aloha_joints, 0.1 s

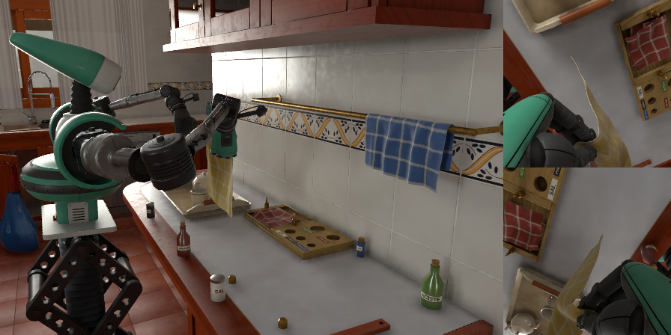R joints 99 74 -78 122 116 -67 154, 423 -114 348, 28 94 -22, -3 -22 -98, 0, tips 14 47 124, 21 54 126, 3 47 126, -13 47 122, -28 49 109. L joints 113 73 -93 122 120 -63 153, 421 107 354, 27 -94 -21, 3 -21 98, 0, tips 15 -49 122, 23 -54 127, 5 -50 124, -13 -47 122, -27 -49 109. Torso joints 333. Base. Camera -90 -1316 591, 43 87 -23, 89 -45 -1
[1.980, 1.276, -1.616, 2.130, 2.102, -1.108, 2.670, 0.00, 0.015, -0.049, 0.122, 0.023, -0.054, 0.127, 0.005, -0.050, 0.124, -0.013, -0.047, 0.122, -0.027, -0.049, 0.109, 1.726, 1.284, -1.358, 2.129, 2.032, -1.164, 2.693, 0.00, 0.014, 0.047, 0.124, 0.021, 0.054, 0.126, 0.003, 0.047, 0.126, -0.013, 0.047, 0.122, -0.028, 0.049, 0.109, 0.333, 0.000, 0.000, 0.000]

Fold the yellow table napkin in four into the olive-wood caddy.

[1.960, 1.290, -1.625, 2.159, 2.094, -1.097, 2.682, 0.00, 0.020, -0.079, 0.102, 0.019, -0.029, 0.114, 0.005, -0.043, 0.120, -0.013, -0.048, 0.122, -0.027, -0.049, 0.109, 1.703, 1.313, -1.367, 2.158, 2.036, -1.154, 2.689, 0.00, 0.020, 0.082, 0.102, 0.019, 0.030, 0.116, 0.005, 0.035, 0.118, -0.013, 0.048, 0.122, -0.028, 0.050, 0.109, 0.333, 0.000, 0.000, 0.000]
